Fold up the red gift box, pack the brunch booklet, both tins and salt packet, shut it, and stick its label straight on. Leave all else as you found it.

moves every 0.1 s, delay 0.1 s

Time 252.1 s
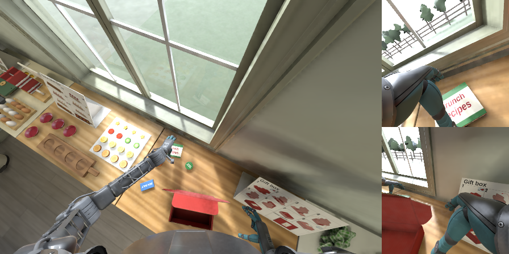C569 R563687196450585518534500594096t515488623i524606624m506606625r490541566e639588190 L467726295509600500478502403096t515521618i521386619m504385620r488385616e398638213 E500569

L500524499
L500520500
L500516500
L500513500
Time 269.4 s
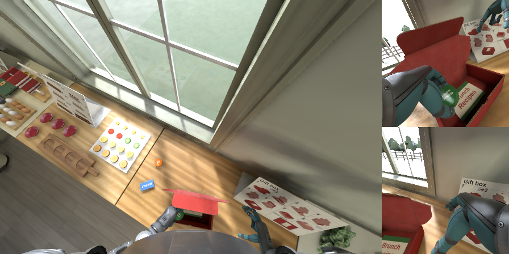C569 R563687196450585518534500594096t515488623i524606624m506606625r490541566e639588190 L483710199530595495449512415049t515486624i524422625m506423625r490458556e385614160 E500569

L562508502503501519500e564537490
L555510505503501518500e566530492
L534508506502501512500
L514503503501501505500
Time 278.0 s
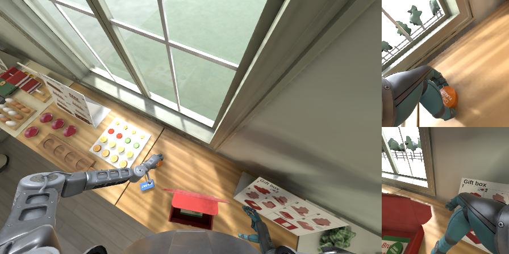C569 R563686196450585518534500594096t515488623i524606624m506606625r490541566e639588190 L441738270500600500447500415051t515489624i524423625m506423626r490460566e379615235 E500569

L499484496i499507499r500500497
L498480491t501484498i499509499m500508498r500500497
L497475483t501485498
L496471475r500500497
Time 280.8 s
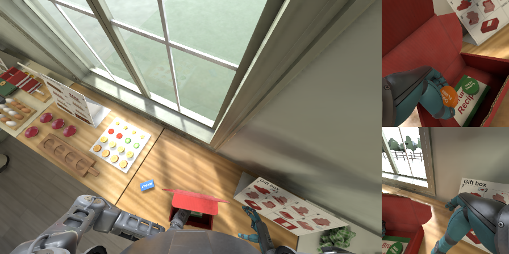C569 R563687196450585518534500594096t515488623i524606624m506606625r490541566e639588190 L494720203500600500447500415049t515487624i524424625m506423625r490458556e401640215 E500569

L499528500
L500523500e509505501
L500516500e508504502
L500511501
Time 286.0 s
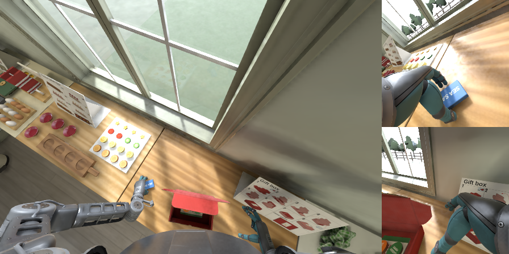C569 R563686196450585518534500594096t515488623i524606624m506606625r490541566e639588190 L425738233500600500528500404070t515495624i524411625m506410625r490460566e374618213 E500569

hold
Li500499500
hold
Lt500495500i500505500m500505501
L499501500
L500500499i500505500
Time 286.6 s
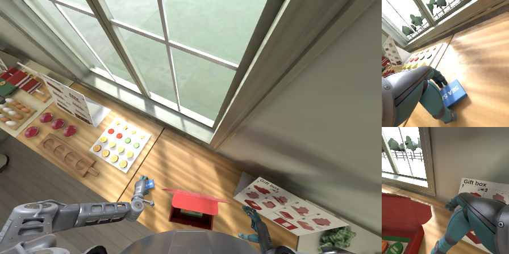C569 R563687196450585518534500594096t515488623i524606624m506606625r490541566e639588190 L425738233500600501528501404069t515496624i524412625m506411625r490460566e375619213 E500569

L500500498t500495500i500505500m500505500
Lt500496500i500505500m500505500
Lt500496500i500505500m500505500
Lt500496500i500505500m500505500
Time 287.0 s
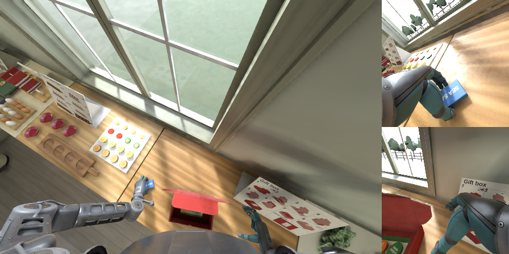C569 R563686196450585518534500594096t515488623i524606624m506606625r490541566e639588190 L424738233500600500528500404057t515489624i524419625m506416625r490460566e375619213 E500569

Lt500496500i500505500m500505500
Lt500496500i500505500m500505500
Lt500501500i499500500m500505500
Lm500505500
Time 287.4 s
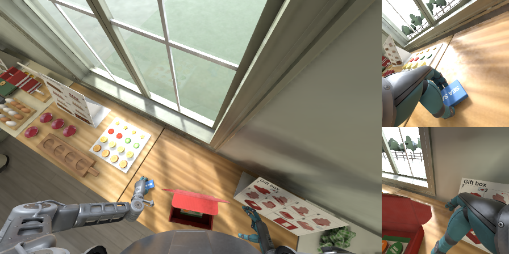C569 R563686196450585518534500594096t515488623i524606624m506606625r490541566e639588190 L424738233500600500528500404048t515486624i524423626m506422625r490460566e375619213 E500569

Lt500499500i500501500m500501500
Lt500491499i500504499m500501499r500500499
Lt501485498i500506499m500503499r500500497
L500499500t501484498i500507499m500506498
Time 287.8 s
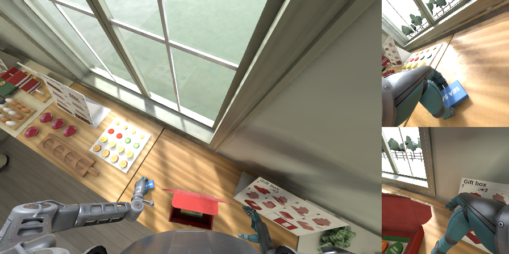C569 R563686196450585518534500594096t515488623i524606624m506606625r490541566e639588190 L424738233500600500528500404048t515486624i524423625m506424625r490460566e375619213 E500569

L500494500t501486498r500500497
L501488500500501500500t501486498i499509499m499508498r500500497
L504482498500502500500r500500497
L509477495500504500500r500500497
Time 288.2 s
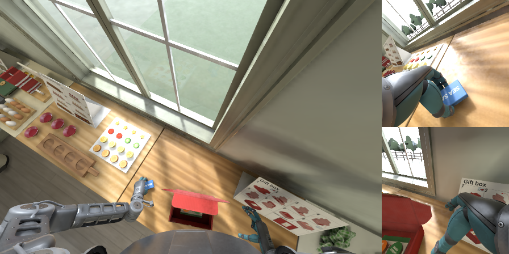C569 R563686196450585518534500594096t515488623i524606624m506606625r490541566e639588190 L424735233500600500527500404045t515484624i524424625m507424625r490460562e373617213 E500569

L515472490500506500500
L521467486500507500500t501485498r500499497
L531463479500509500500
L539461474500510500500e500500498
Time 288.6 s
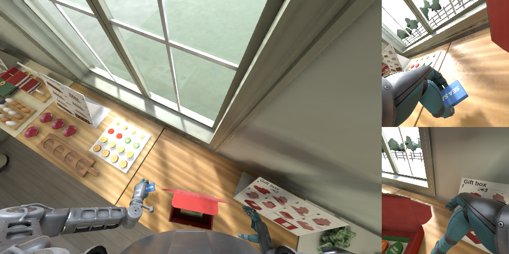C569 R563686196450585518534500594096t515488623i524606624m506606625r490541566e639588190 L431723229500600500520500402045t515484624i524424625m506425625r490459559e370613212 E500569

L546467471500511500500r500499498e508511499
L551475471500511500500e516522498
L557486471500511499500e526532497
L560495474500511499500e534538497
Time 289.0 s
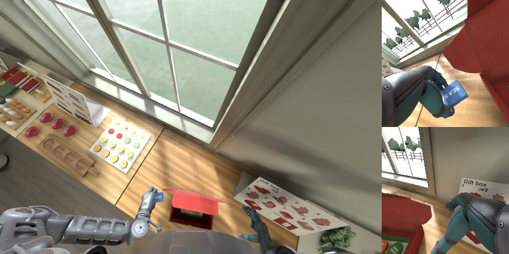C569 R563687196450585518534500594096t515488623i524606624m506606625r490541566e639588190 L450709217499600500504500400045t515484624i524424625m506425625r490458556e373617210 E500569

L562503478500511500500e541540497
L562508481500510500500e546538497
L562511484500510500500e549533498
L561512486500511500500e549528498
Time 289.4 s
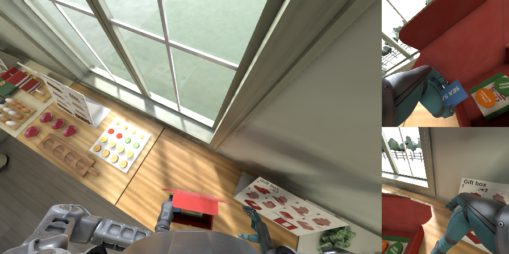C569 R563686196450585518534500594096t515488623i524606624m506606625r490541566e639588190 L476709207500600500488500401045t515484624i524424625m506425625r490458556e390634209 E500569

L555511489499510499500e545522498
L546510492499508499500e537516498
L526506496e522509499
hold
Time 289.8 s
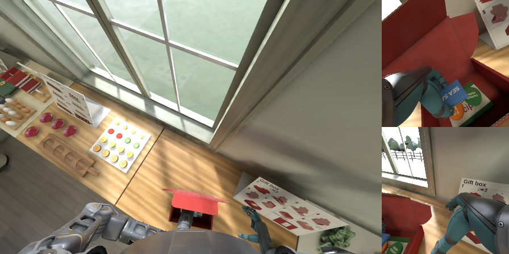C569 R565686201450585518534500594096t515488623i524606624m506606625r490541566e641587194 L502714206500600500474500404045t515484624i524424625m506425625r490458556e411643213 E500569

L499500499t500485498i500508499r500499500
L499500500
L500502500
L499514500
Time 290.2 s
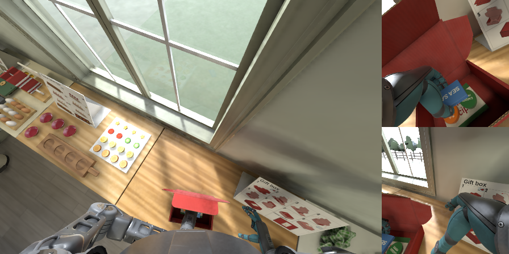C569 R563686196450585518534500594096t515488623i524606624m506606625r490541566e639588190 L502715201500600500473500404045t514484624i524424625m506425625r490457556e411645208 E500569

L499527500
L500531500
L500529500
L500521500
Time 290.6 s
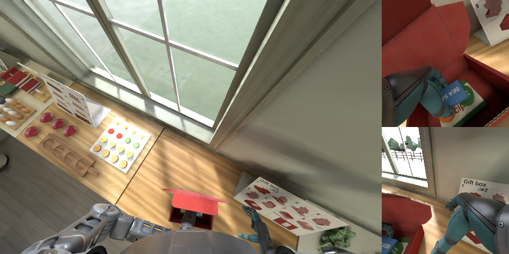C569 R563686196450585518534500594096t515488623i524606624m506606625r490541566e639588190 L502724201500600500473500404045t514484624i524425625m506425625r490457556e414645207 E500569

L500513500e506501502
L500506500
L500502501
hold
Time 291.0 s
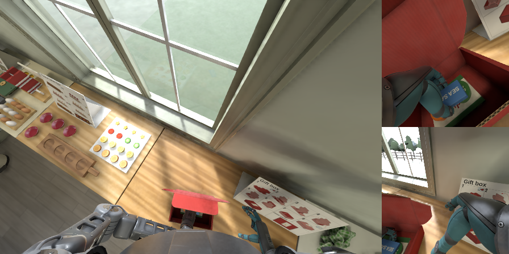C569 R563687196450585518534500594096t515488623i524606624m506606625r490541566e639588190 L502731201500600500473500404045t514484624i524425625m506425625r490457556e416646207 E500569

hold
Lt501492499i499504499m500503499
Lt500499500i500500501m500500501
Lt500502500i500498500m500498500
Lt500504500i500496500m500496500
Lt500506500i500492500m500492500r500501502
L500500500t501505500i500493500r500502506
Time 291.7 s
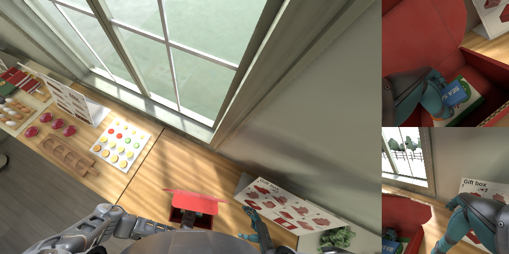C569 R563687196450585518534500594096t515488623i524606624m506606625r490541566e639588190 L502731201500600500473500404050t514487624i524422625m506423625r490457556e416646207 E500569

Lt501502500r500503507
Lr500502506
L500496500r500500504
L500489500r500500503
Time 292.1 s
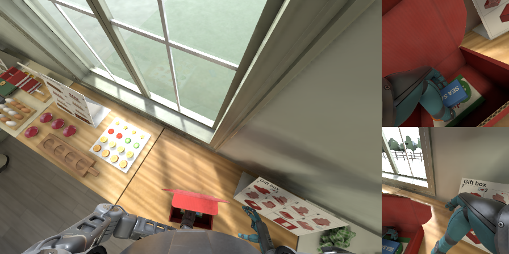C569 R563687196450585518534500594096t515488623i524606624m506606625r490541566e639588190 L502731201500600500473500404061t514491624i524416625m506416625r490460563e416646207 E500569

L500478499
L500467498500501500500
L495462497500503500500e484495506
L488465497500508500500
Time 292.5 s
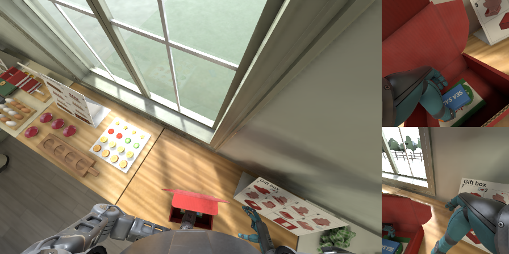C569 R563687196450585518534500594096t515488623i524606624m506606625r490541566e639588190 L502722201500600500472500404061t515491624i524416625m506416625r490460566e413645207 E500569

L477472498500514501500
L467478498500520501500
L461482499500524500500
L459485499500526499500
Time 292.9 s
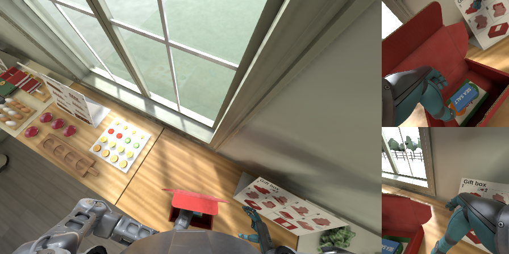C569 R565686200450585518534500594096t515488623i524606624m506606625r490541566e641587194 L495708204499600500454500411061t515491624i524416625m506416625r490460566e401638218 E500569

L459485499500526499500e449457510
L459485498500526500500e448452497
L468488498500520500500e462460495
L485494500500510500500e483480498
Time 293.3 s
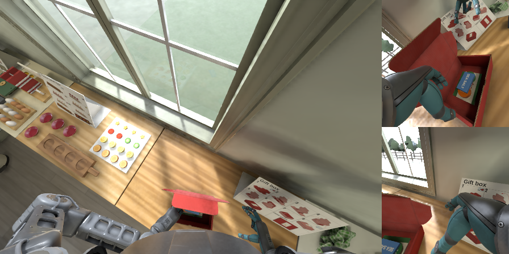C569 R563687196450584518534500594096t515488623i524606624m506606625r490541566e639588190 L475702199500600500423500436061t515491624i524416625m506416625r490460566e377621218 E500569

hold
hold
hold
hold
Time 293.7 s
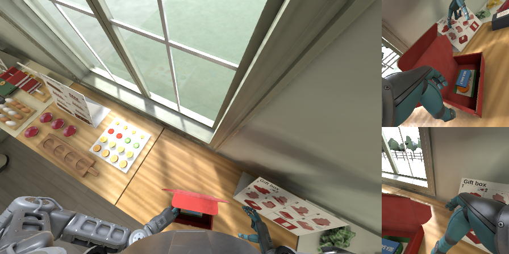C569 R565686200450585518534500594096t515488623i524606624m506606625r490541566e641587194 L473700204500600500418500443061t515491624i524416625m506416625r490460566e375615222 E500569

hold
L500501500
hold
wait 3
L499499502499497499500
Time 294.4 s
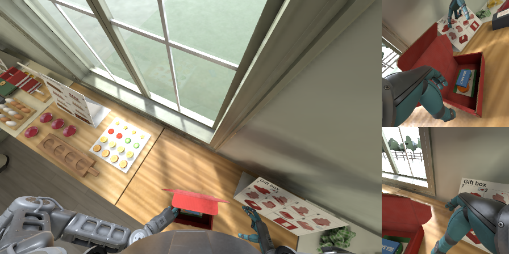C569 R563687196450585518534500594096t515488623i524606624m506606625r490541566e639588190 L471701199500600500418500443061t515491624i524416625m506416625r490460566e373616218 E500569

L497499504498493497500
L495498506497489496500
L493497508497485494500e491491486
L491495511497482493500e488487481
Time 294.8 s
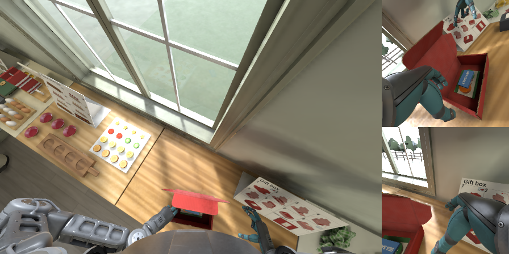C569 R563687196450585518534500594096t515488623i524606624m506606625r490541566e639588190 L470700201503600498424501435061t515491624i524416625m506416625r490460566e372614216 E500569

L486495511496479492500e487484481
L483494514495478490500e486480482
L479493515495477489500e486477482
L476492515496478489500e487475483
